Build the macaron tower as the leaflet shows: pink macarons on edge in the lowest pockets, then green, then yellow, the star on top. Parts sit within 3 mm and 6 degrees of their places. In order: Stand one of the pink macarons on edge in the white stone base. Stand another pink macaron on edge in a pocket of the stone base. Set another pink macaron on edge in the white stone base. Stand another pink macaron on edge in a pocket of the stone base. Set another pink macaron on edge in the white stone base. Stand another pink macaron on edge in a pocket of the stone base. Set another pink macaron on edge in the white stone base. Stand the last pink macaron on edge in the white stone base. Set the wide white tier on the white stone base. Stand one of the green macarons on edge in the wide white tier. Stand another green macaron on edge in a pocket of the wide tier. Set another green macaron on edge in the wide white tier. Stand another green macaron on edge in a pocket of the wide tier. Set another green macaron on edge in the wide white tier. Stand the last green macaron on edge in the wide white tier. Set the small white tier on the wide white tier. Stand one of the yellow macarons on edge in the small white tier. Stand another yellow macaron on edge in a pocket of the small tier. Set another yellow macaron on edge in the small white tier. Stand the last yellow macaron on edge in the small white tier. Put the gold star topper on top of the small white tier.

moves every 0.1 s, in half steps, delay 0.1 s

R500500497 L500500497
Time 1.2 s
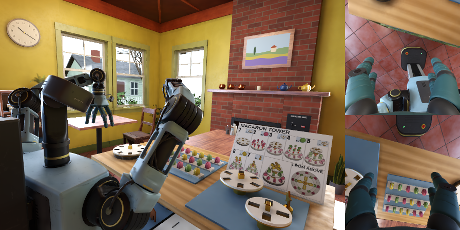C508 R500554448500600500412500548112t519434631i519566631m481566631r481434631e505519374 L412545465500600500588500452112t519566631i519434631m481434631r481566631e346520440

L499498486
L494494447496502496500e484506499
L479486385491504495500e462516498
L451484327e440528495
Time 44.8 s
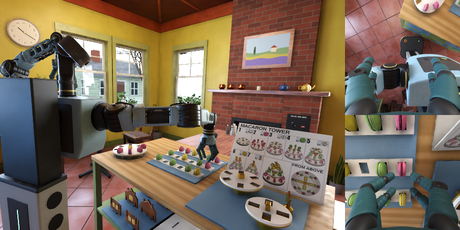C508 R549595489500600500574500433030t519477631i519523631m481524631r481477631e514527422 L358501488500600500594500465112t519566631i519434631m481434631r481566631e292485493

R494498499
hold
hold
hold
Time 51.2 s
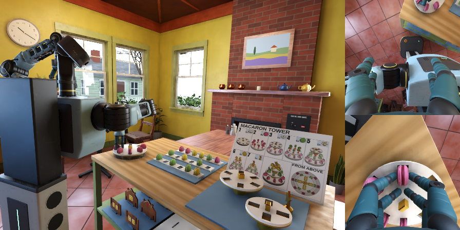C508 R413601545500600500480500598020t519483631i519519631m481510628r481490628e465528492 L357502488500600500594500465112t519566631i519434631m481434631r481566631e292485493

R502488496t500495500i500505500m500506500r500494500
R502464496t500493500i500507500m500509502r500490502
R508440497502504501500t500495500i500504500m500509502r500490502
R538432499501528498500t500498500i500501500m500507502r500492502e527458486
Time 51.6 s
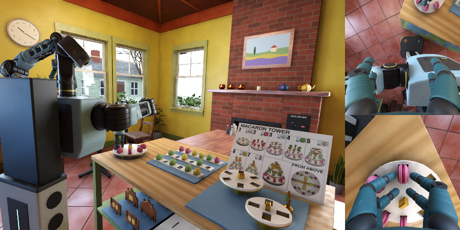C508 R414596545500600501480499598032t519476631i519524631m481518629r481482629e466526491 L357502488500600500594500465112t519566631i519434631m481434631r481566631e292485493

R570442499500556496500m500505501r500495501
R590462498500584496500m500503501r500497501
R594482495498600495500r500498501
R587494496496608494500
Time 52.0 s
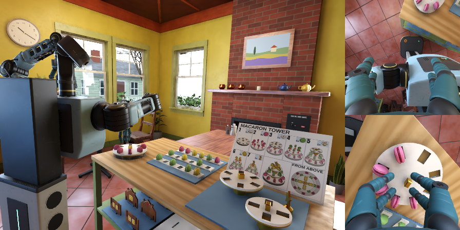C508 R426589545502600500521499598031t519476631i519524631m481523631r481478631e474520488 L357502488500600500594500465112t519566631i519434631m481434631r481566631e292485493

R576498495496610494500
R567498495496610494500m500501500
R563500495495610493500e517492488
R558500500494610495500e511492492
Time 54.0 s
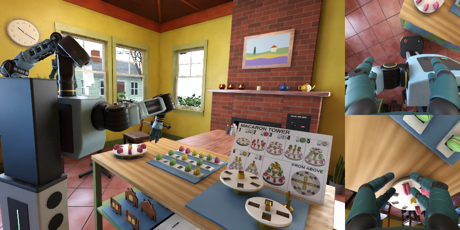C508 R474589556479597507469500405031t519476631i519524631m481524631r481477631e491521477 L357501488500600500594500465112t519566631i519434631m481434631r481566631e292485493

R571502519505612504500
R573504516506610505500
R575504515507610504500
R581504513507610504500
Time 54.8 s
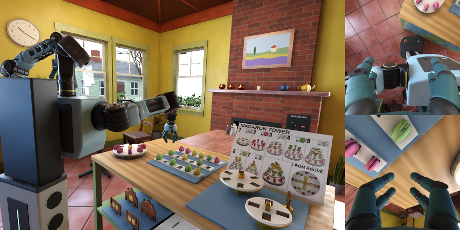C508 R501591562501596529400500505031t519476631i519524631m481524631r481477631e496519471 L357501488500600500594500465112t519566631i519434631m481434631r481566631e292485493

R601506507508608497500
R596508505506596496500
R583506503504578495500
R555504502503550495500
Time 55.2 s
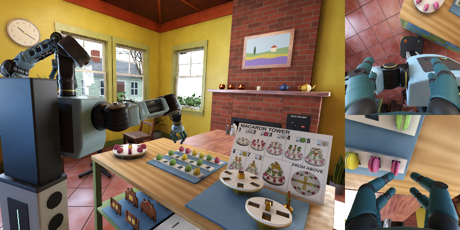C508 R518593563519595527419500558031t519476631i519524631m481524631r481477631e493523475 L358501488500600500594500465112t519566631i519434631m481434631r481566631e292485493

hold
hold
hold
hold
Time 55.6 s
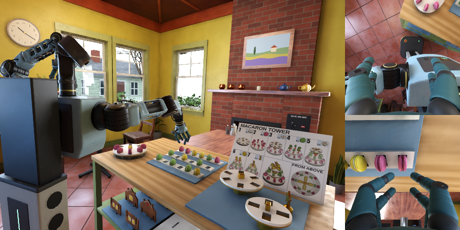C508 R521593563523594525426500567031t519476631i519524631m481524631r481477631e492524476 L357501488500600500594500465112t519566631i519434631m481434631r481566631e292485493

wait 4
R496498498
hold
hold
hold
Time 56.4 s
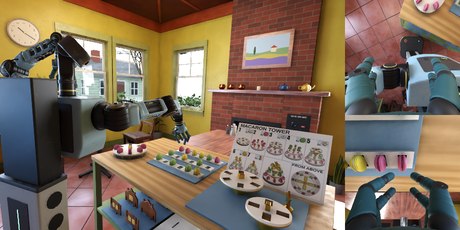C508 R521593563523594525426501567031t519476631i519524631m481524631r481477631e492524476 L358501488500600500594500465112t519566631i519434631m481434631r481566631e292485493

R499520497
R499542497502500501500
R501554498
R501552498t500506500i500495500m500495500r500505500
R499540497
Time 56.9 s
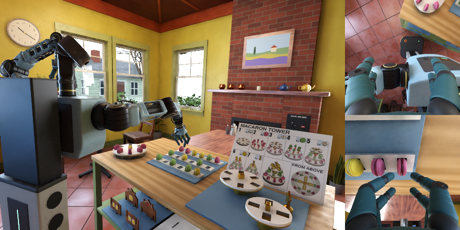C508 R521599564523594526426500567031t519476631i519524631m481524631r481477631e491528477 L358501488500600500594500465112t519566631i519434631m481434631r481566631e292485493

R499526497500500500500t500506500r500505500
R497514496t500504500i500495500m500495500r500505500
Rt500502499i500498499m500498499r500503499
Rt500505498i500493498m500493498r500507498
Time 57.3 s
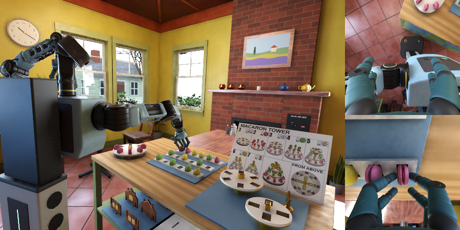C508 R521604563523594525426500567020t519483632i519519631m481518631r481483631e491530478 L358501488500600500594500465112t519566631i519434631m481434631r481566631e292485493

R499496497t500506497i500492497r500507497
R499476497t500506498m500494498
R495452497500498500500
R465434498500492500500i500492498e514462485
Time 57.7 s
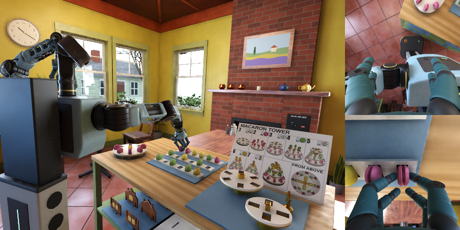C508 R521602563523594525426500567018t519484630i519518631m481512629r481489629e491528477 L358501488500600500594500465112t519566631i519434631m481434631r481566631e292485493

R429430499500482500500e519456476
R384440501500464500500e516454477
R352454501500446500500e510460485
R332466502499430502500e501464489
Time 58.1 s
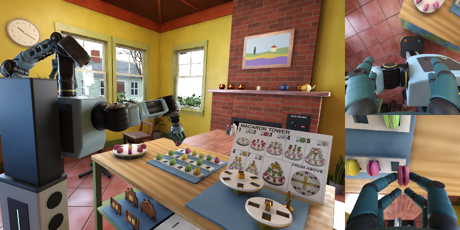C508 R508592564520594528417500556018t519484630i519518631m481511628r481490628e494520473 L358501488500600500594500465112t519566631i519434631m481434631r481566631e292485493

R323474502499418502500
R319476500499410502500
R318476499499404502500
R318480498499402502500
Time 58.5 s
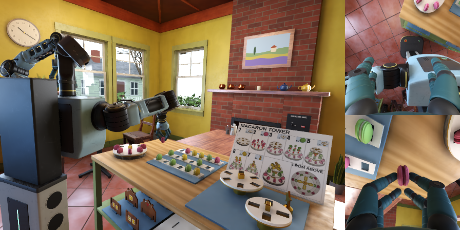C508 R479587565505594534401500513018t519484630i519518631m481511628r481490628e493517474 L357501488500600500594500465112t519566631i519434631m481434631r481566631e292485493

R318486498499402502500
R319494496499402502500
R317500495499404502500
R317508492501410503500
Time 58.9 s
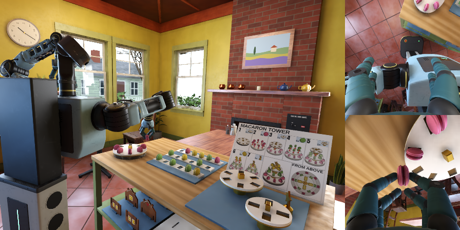C508 R448585565486594530409500458018t519484630i519518631m481511628r481490628e486519480 L357501488500600500594500465112t519566631i519434631m481434631r481566631e292485493

R321512492501418503500
R334518492501432503500
R354526493501448503500
R395534495501466503500
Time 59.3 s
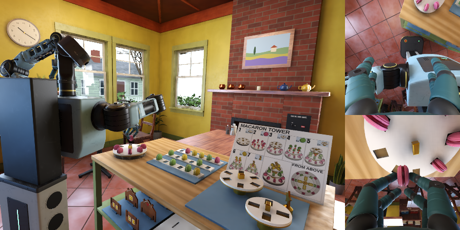C508 R419588564474594521437500423018t519484630i519518631m481511628r481490628e472524489 L357501488500600500594500465112t519566631i519434631m481434631r481566631e292485493

R437538496
R472528498502494501500
hold
hold
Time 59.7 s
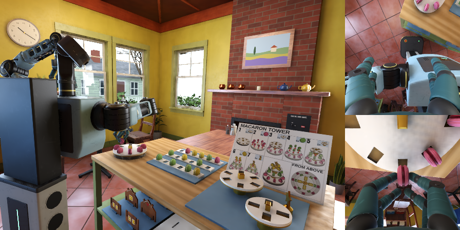C508 R408593563471594518446499416018t519484630i519518631m481511628r481490628e467527491 L357502488500600500594500465112t519566631i519434631m481434631r481566631e292485493

hold
hold
hold
R502498496
R504498495t500504499i500491497
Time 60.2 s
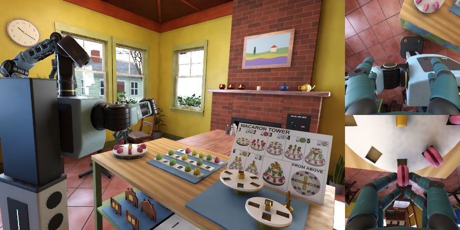C508 R408594563471594518446500416018t519484630i519518631m481511628r481490628e467528491 L357502488500600500594500465112t519566631i519434631m481434631r481566631e292485493

hold
hold
hold
hold
R500512500496500503500
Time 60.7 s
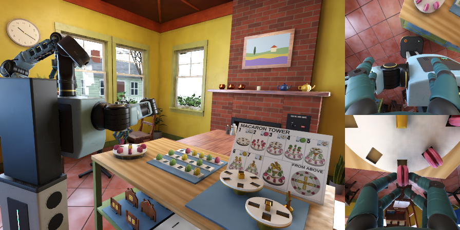C508 R408593563471594518446500416018t519483631i519518631m481511628r481490628e467527491 L357502488500600500594500465112t519566631i519434631m481434631r481566631e292485493

R502526501494500504500
R502532501494500504500
R502526501
R501516498
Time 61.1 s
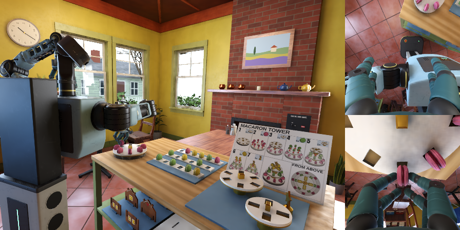C508 R408597564470594515446496416018t519483631i519518631m481511628r481490628e465531492 L357502488500600500594500465112t519566631i519434631m481434631r481566631e292485493

R499510497t500503499i500494498
Rt500501500i500498499
R502500496t500499500i500501500m500501500r500499500
R502496496t500497500i500503500m500503500r500497500
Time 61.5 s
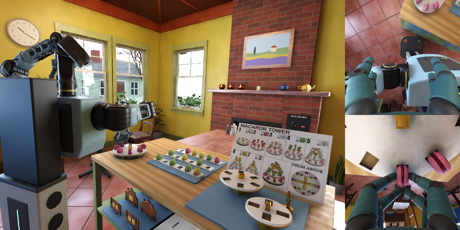C508 R408599564469594515446496416019t519483631i519518631m481511628r481490628e465532492 L357502488500600500594500465112t519566631i519434631m481434631r481566631e292485493

R502488496t500495500i500505500m500506500r500494500
R501468498t500494500i500506500m500508502r500491502
R508446497t500496500i500503500m500508502r500491502
R536436495500508500500m500507502r500492502
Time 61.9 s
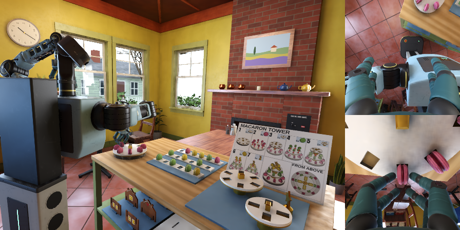C508 R408596564470594515445496416030t519477631i519523631m481517629r481484629e466529492 L357502488500600500594500465112t519566631i519434631m481434631r481566631e292485493

R575440492500516500500
R621458490500534500500m500503501e581460462
R655478489500550500500m500502501r500498501
R678494487500564500500
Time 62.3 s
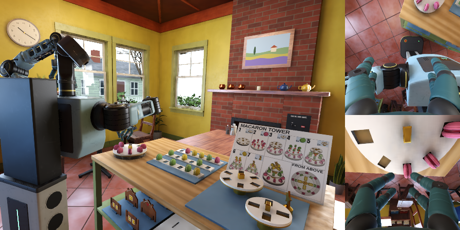C508 R422588563472594520436497424031t519477631i519524631m481522631r481478630e478523486 L357502488500600500594500465112t519566631i519434631m481434631r481566631e292485493

R685500486500574500500
R689502484501584498500
R689504484499590497500
R689506484499592497500
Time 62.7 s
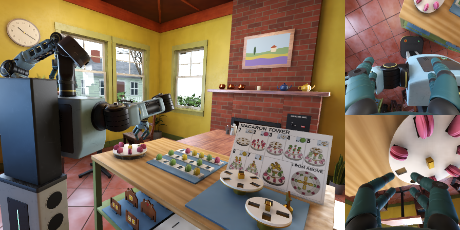C508 R453588561483594530409497458031t519477631i519524631m481523631r481477631e493519474 L357501488500600500594500465112t519566631i519434631m481434631r481566631e292485493

R690508482499594497500
R690510482500594496500
R690512480500592496500e522496473
R689514479500588496500
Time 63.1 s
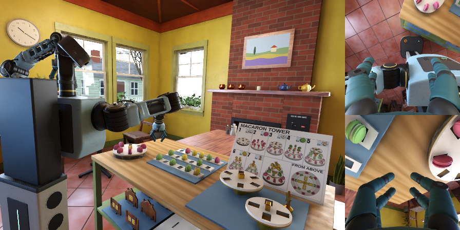C508 R485589559501594534401497511031t519476631i519524631m481523631r481477631e500519467 L358501488500600500594500465112t519566631i519434631m481434631r481566631e292485493

R686512480499582497500
R677514480499572497500
R661512481499558497500
R629510483499542497500
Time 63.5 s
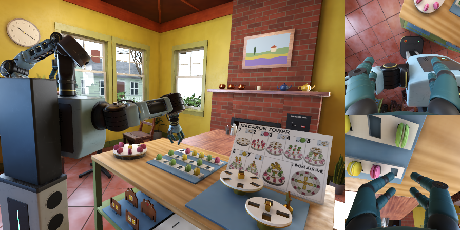C508 R516592556517594529416498554031t519477631i519524631m481523631r481477631e501521466 L358501488500600500594500465112t519566631i519434631m481434631r481566631e292485493

R591506487500528496500
R550502493
R521500497
hold
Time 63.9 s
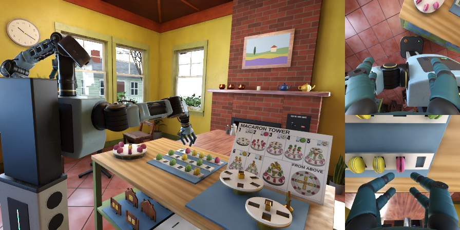C508 R531593554522594526426499567031t519477631i519524631m481523631r481477631e500524467 L358501488500600500594500465112t519566631i519434631m481434631r481566631e292485493

hold
hold
R499498497500500500500
hold
R499510497
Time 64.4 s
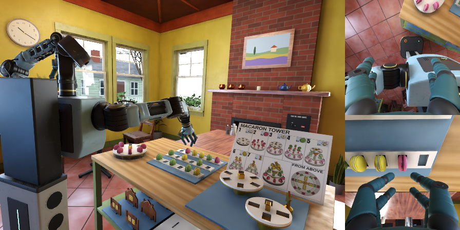C508 R532593554523594526426500567031t519477631i519524631m481523631r481477631e500524467 L358501488500600500594500465112t519566631i519434631m481434631r481566631e292485493

R498530499
R498546499
R498552499
R499544497t500505500i500496500m500494500r500505500
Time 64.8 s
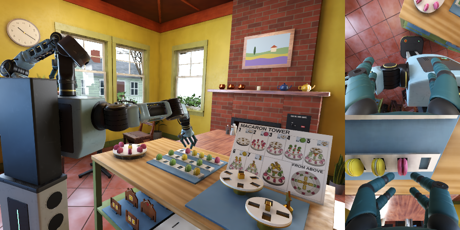C508 R532599554523594525426500567031t519477631i519524631m481523631r481477631e500527469 L358501488500600500594500465112t519566631i519434631m481434631r481566631e292485493

R499534497
R499520497i500496500r500505500
Rt500505500i500496500m500496500r500505500
Ri500496500
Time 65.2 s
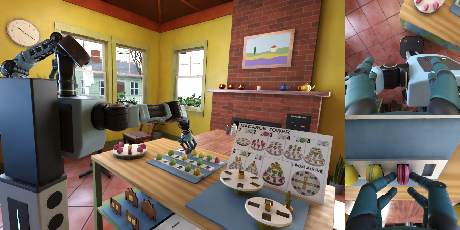C508 R532604554523594525426500567022t519482631i519520631m481518631r481482631e499530469 L358501488500600500594500465112t519566631i519434631m481434631r481566631e292485493

R498500499500502500500t500501500i500499500r500501500
R499486497t500503499i500495498m500494498r500505498
R499464497t500504498i500492497m500492497r500507497
R482442500500498500500
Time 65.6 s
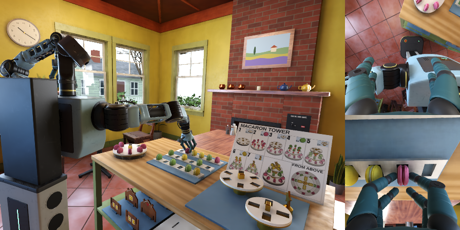C508 R532602554523594525426500568019t519483631i519518630m481513630r481486630e499529469 L358501488500600500594500465112t519566631i519434631m481434631r481566631e292485493

R452432507500492500500t500506498i500492498m500494498r500506498
R412436517500484500500e495450496
R373452522500476500500t500505499r500502500
R348466528500466500500
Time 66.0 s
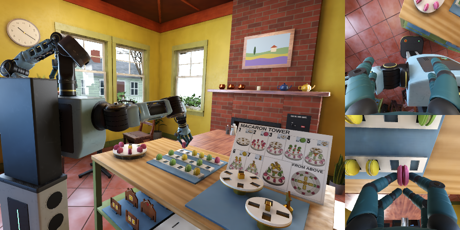C508 R520592556521594527421500562018t519484631i519518631m481507628r481492628e499521468 L358501488500600500594500465112t519566631i519434631m481434631r481566631e292485493

R334476530500460500500
R328480532499454502500
R326480532499450502500i500493498m500501500r500499500
R327480531499446502500t500503499i500494499m500502501r500498501
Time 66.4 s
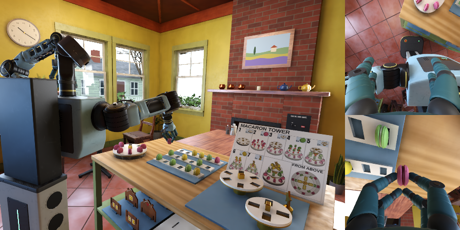C508 R492589562514594531409500541018t519484631i519518631m481507628r481492629e495517471 L358501488500600500594500465112t519566631i519434631m481434631r481566631e292485493

R327480531499444502500i500495499
R327484531499444502500m500502501r500498501
R328486529500446500500e435496551
R328494529502450501500m500502500r500498500
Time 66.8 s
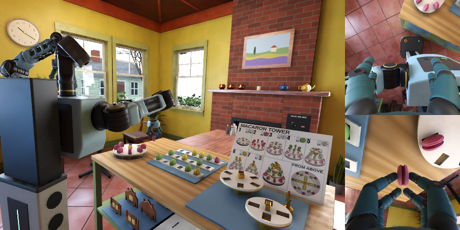C508 R463586568504594533400500510019t519484631i519518631m481509629r481490629e486516479 L357501488500600500594500465112t519566631i519434631m481434631r481566631e292485493

R328502529502454501500t500502499i500495498
R336514526501460503500
R350524524499466502500t500503499r500501500
R381532520502476501500t500505499i500493498m500497500r500503500
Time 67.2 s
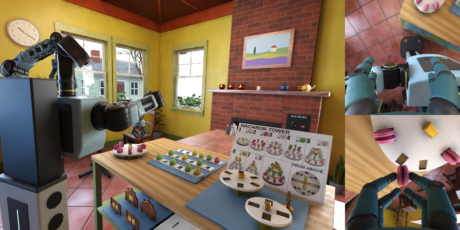C508 R435587573495594533401500485019t519483631i519518631m481511629r481488629e472519488 L357501488500600500594500465112t519566631i519434631m481434631r481566631e292485493

R423538511502486501500i500492498m500497499r500503499
R460534505m500496499r500503499
Rm500498499
Ri500493498m500500501r500499500
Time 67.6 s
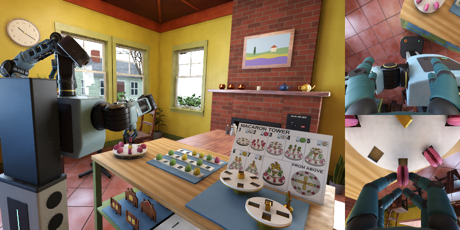C508 R424593575493594533402500479018t519483631i519518631m481507628r481492629e465523491 L357502488500600500594500465112t519566631i519434631m481434631r481566631e292485493

Rt500504499i500495499m500502501
Rt500503499m500503501r500497501
Ri500496499m500503501r500497501
R504502497t500502499i500497499m500503501r500497501
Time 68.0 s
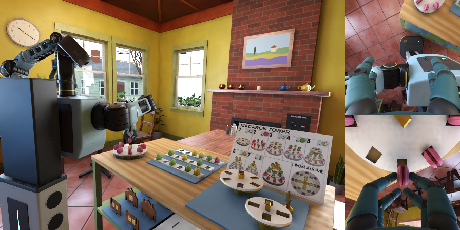C508 R424593575493594533402500479019t519484631i519519631m481510629r481489629e465524491 L357502488500600500594500465112t519566631i519434631m481434631r481566631e292485493

R503514499
R503526499499500502500i500496499
R503528499t500503499i500494498m500499499r500501500
R503526499t500504499i500492497m500497499r500503499
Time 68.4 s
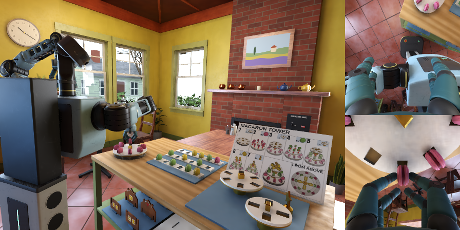C508 R424597575492594533402499479019t519483631i519519631m481511630r481488630e465526492 L357502488500600500594500465112t519566631i519434631m481434631r481566631e292485493

R501518498
Ri500494498
Rt500501500i500499500m500501500r500499500
Rt500499500i500502501m500503501r500497501
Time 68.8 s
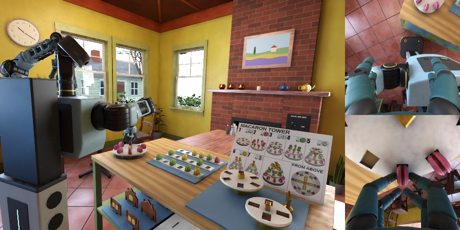C508 R424599575492594533402499479019t519483631i519518631m481509629r481490629e464527492 L357502488500600500594500465112t519566631i519434631m481434631r481566631e292485493

R502496496t500497500i500504501m500506501r500494501
R502490496t500495500i500505500m500507501r500493501
R502470496t500494500i500506500m500511501r500490501
R506448496t500496500i500503500m500509501r500492501
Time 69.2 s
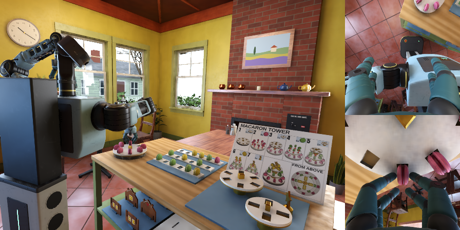C508 R425598575492594533402499479028t519478631i519523632m481516630r481483630e465526492 L357502488500600500594500465112t519566631i519434631m481434631r481566631e292485493

R531428486500502500500m500507501r500494501
R562420475500506500500
R603426459500512500500i500499499r500498500
R633438447500518500500m500502500
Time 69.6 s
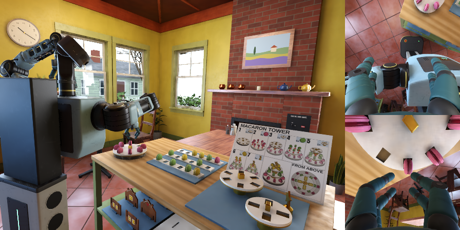C508 R433586572493594533402499482031t519477631i519524632m481522631r481478631e473518488 L357502488500600500594500465112t519566631i519434631m481434631r481566631e292485493

R651448438500522500500m500501500r500499500
R657454435498524499500e599462417
R660454434498528499500
R660456434498530499500
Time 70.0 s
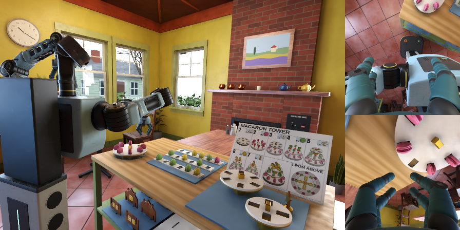C508 R459577562498594535400500495030t519477631i519523631m481523631r481477631e491512474 L357501488500600500594500465112t519566631i519434631m481434631r481566631e292485493

R659456435498532499500
R659456435498534499500
R661456435498534499500
R661456435498536499500e544498419
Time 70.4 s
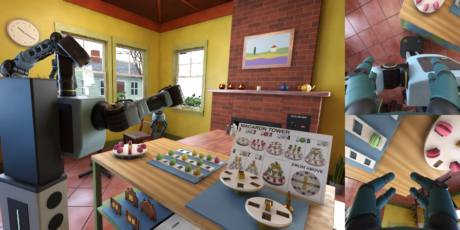C508 R485570552504594535401499514030t519477631i519523631m481523631r481477631e502510459 L358501488500600500594500465112t519566631i519434631m481434631r481566631e292485493

R660458434498536499500e534496426
R659456435498536499500
R659456435498536499500
R660456434498536499500
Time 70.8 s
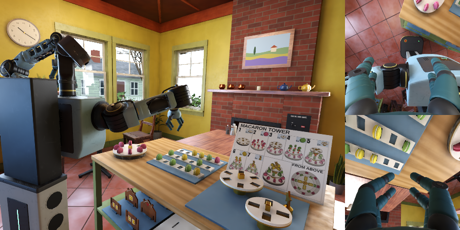C508 R512563541511594533406499534030t519477631i519523631m481523631r481477631e508510446 L358501488500600500594500465112t519566631i519434631m481434631r481566631e292485493

R660456434498536499500
R660454434499534497500
R658456433499532497500
R658456433499530497500
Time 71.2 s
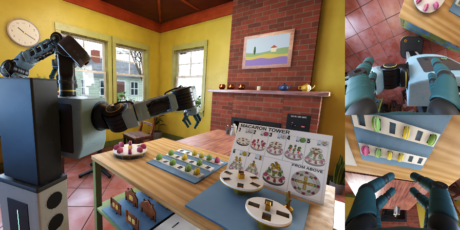C508 R539555530517594530414499551030t519477631i519523631m481523631r481477631e510512440 L358501488500600500594500465112t519566631i519434631m481434631r481566631e292485493

R657458435499528497500e495494515
R652460436499526497500e489492535
R632478445499522497500
R605504454499516497500
